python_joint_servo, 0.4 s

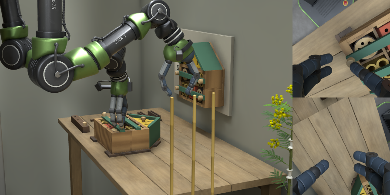R joints 5 -10 131 -16 -83 -158, 426 -279 261, 0 0 -100, -86 50 0, 40, tips 0 -29 145, 12 28 146, -12 28 147. L joints -51 0 97 -36 -98 -91, 359 -42 123, -5 -6 -100, 74 67 -7, 28, tips 0 23 145, 12 -22 147, -12 -22 147. Torso joints 829. Base. Camera -425 -1413 555, 53 82 -22, 84 -55 -1
right.servo_j([0.081, -0.182, 2.280, -0.284, -1.453, -2.755])
right.gripper.move(0.040)
right.move_thumb(0.000, -0.029, 0.145)
right.move_index(0.012, 0.028, 0.146)
right.move_middle(-0.012, 0.028, 0.147)
left.servo_j([-0.899, -0.004, 1.701, -0.632, -1.703, -1.587])
left.gripper.move(0.028)
left.move_thumb(0.000, 0.023, 0.145)
left.move_index(0.012, -0.022, 0.147)
left.move_middle(-0.012, -0.022, 0.147)
torso.move(0.829)
base.move(0.000, 0.000, 0.000)

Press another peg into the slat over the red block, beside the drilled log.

right.servo_j([0.083, -0.178, 2.280, -0.283, -1.456, -2.757])
left.servo_j([-0.894, -0.007, 1.667, -0.614, -1.674, -1.572])
left.move_thumb(0.000, 0.023, 0.147)
left.move_index(0.012, -0.022, 0.146)
left.move_middle(-0.012, -0.023, 0.147)
torso.move(0.827)
